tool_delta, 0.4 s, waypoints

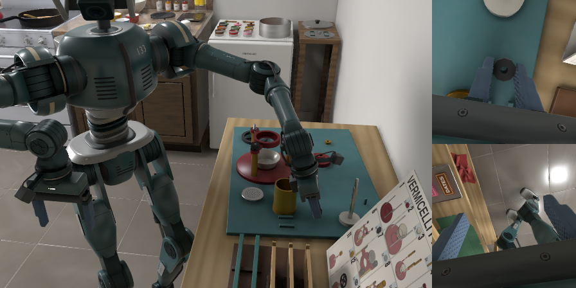R -333 594 690, -1 100 -1, -99 -1 13, 96. L 257 701 854, 31 95 -5, -15 0 -99, 27. Base. Camera 1608, -1 50 86, 100 1 0

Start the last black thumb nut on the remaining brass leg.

R500500500 L493414451515500453474 B500500500
